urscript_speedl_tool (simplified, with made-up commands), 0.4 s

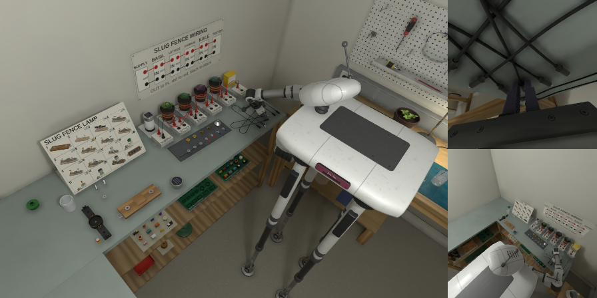R 370 1300 1421, 51 84 20, -36 0 93, 10. Base. Camera 2166, 7 76 65, 100 -9 0

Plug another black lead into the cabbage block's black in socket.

speedl(in_tool([-0.027, 0.002, -0.040, 0.05, 0.11, 0.07]), a=5)
rq_move(255)
set_base([0.000, 0.000, 0.000])
